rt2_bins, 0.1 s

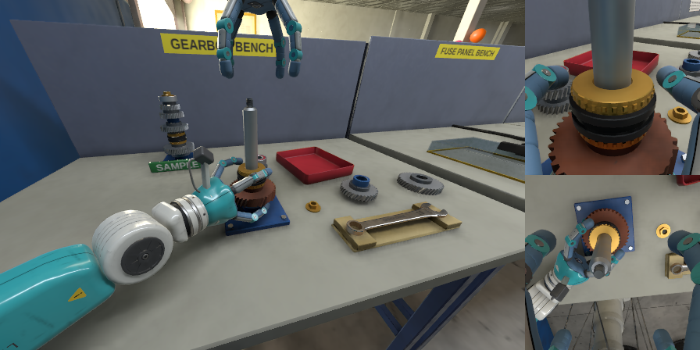R 449 -177 278, 0 0 -100, -90 -43 0, 114, tips 0 -64 123, 63 0 123, 0 63 123, -64 0 123. L 453 -161 72, 42 -90 -7, -63 -34 70, 93, tips 0 53 123, 53 0 123, 0 -53 123, -53 0 123. Base. Camera 159 -41 259, 79 -40 -46, -45 -89 0

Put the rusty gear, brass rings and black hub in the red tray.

0 129 131 128 128 128 128 24 128 128 128 128 128 128 128 128 128 128 128 128 128 128 128 128 128 128 66 128 128 128 128 128 128 128 128 128 128 128 128 128 128 128
